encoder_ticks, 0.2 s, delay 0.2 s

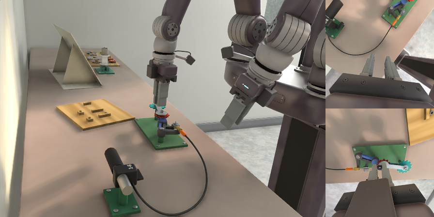R joints -10 15 34 107 -1 24 3, 384 -133 112, 1 -1 -100, 14 -99 1, 15. L joints 12 -11 43 125 56 27 54, 316 159 163, 18 -34 -92, -89 -46 0, 30. Torso joints 752. Base. Camera 718 709 419, -36 -87 -34, -93 35 7
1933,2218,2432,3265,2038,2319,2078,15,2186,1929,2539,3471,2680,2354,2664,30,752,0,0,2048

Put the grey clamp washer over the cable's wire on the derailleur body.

1808,2215,2465,3296,2054,2262,2054,0,2186,1928,2540,3471,2681,2354,2663,30,752,0,0,2048
